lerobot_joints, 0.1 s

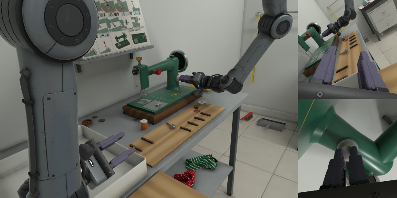R joints -8 27 -49 62 59 23 96, 418 -320 118, 100 0 0, 0 71 71, 12. L joints 2 51 -84 49 61 93 -156, 153 328 145, 1 -100 0, -72 -1 -69, 38. Torso joints 612. Base. Camera -226 606 449, 66 -66 -36, -73 -68 -7
{"right_j1.pos": -8.0, "right_j2.pos": 27.3, "right_j3.pos": -49.0, "right_j4.pos": 61.8, "right_j5.pos": 58.8, "right_j6.pos": 23.2, "right_j7.pos": 96.4, "right_grip.pos": 13, "left_j1.pos": 1.9, "left_j2.pos": 51.0, "left_j3.pos": -84.3, "left_j4.pos": 49.2, "left_j5.pos": 61.0, "left_j6.pos": 93.5, "left_j7.pos": -156.4, "left_grip.pos": 40, "t1.pos": 611.5, "forward.pos": 0.0, "left.pos": 0.0, "turn_left.pos": 0.0}

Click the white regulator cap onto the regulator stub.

{"right_j1.pos": -6.5, "right_j2.pos": 26.8, "right_j3.pos": -48.7, "right_j4.pos": 60.9, "right_j5.pos": 57.6, "right_j6.pos": 22.9, "right_j7.pos": 96.3, "right_grip.pos": 13, "left_j1.pos": 2.2, "left_j2.pos": 51.0, "left_j3.pos": -84.2, "left_j4.pos": 49.2, "left_j5.pos": 60.9, "left_j6.pos": 93.5, "left_j7.pos": -156.3, "left_grip.pos": 40, "t1.pos": 611.5, "forward.pos": -0.1, "left.pos": 0.0, "turn_left.pos": 0.0}
